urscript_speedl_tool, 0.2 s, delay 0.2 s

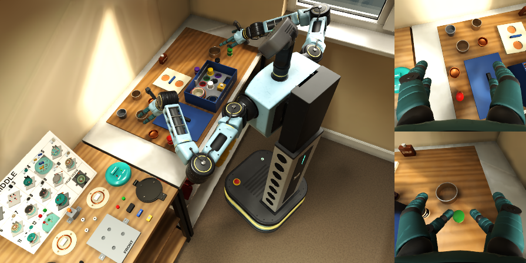R 95 1204 1465, -62 64 45, 58 0 81, 112, tips 19 -66 131, 19 66 131, -19 27 131, -19 -21 131. L -282 1105 900, -44 79 42, 69 0 73, 112, tips 19 66 131, 19 -66 131, -19 -66 131, -19 66 131. Base. Camera 1316, -6 82 57, 100 7 0

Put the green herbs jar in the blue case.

speedl(in_tool([0.000, 0.000, 0.000, 0.00, 0.00, 0.00]), a=5) # right
rq_move(49) # right
set_thumb([0.000, 0.032, 0.003]) # right
set_index([0.000, -0.012, 0.002]) # right
set_middle([0.000, 0.000, 0.000]) # right
set_ring([0.000, -0.013, -0.002]) # right
speedl(in_tool([0.000, 0.000, 0.000, 0.00, 0.00, 0.00]), a=5) # left
rq_move(0) # left
set_thumb([0.000, 0.000, 0.000]) # left
set_index([0.000, 0.000, 0.000]) # left
set_middle([0.000, 0.000, 0.000]) # left
set_ring([0.000, 0.000, 0.000]) # left
set_base([0.000, 0.000, 0.00])
